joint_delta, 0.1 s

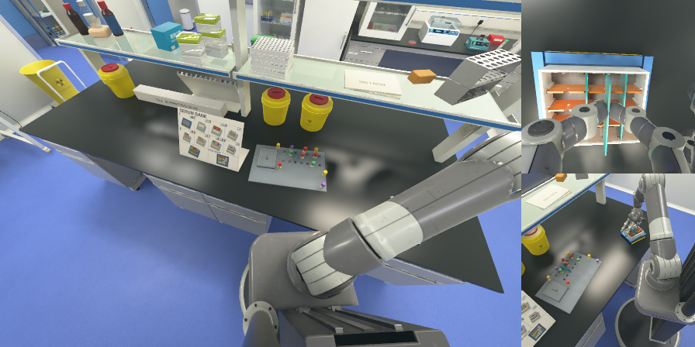R joints 68 51 -6 85 -4 60 -143, 265 -558 107, 4 14 -99, 69 72 13, 0, tips 0 -11 175, 30 98 176, 0 8 177, -30 105 172. Torso joints 826. Base. Camera 10 153 891, 55 -2 -83, -4 -100 0

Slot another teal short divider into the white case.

R518489516535531441493500t500511494i500500500m500481490r500504497 B500500500
